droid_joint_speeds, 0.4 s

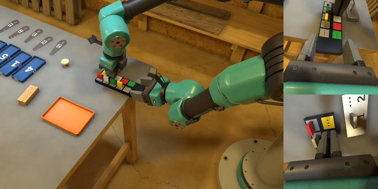R joints -7 71 42 151 -64 45, 833 -61 855, 15 -8 -99, -46 -89 1, 5. L joints -1 58 103 156 44 -11, 729 11 849, 83 -44 -34, -47 -88 0, 60. Camera 711 621 1545, 1 -64 -77, -100 -1 0

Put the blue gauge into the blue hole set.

[0.00, -0.01, 0.00, 0.00, -0.01, 0.00, 1.00, 0.00, 0.00, 0.00, 0.00, 0.00, 0.00, 0.49]
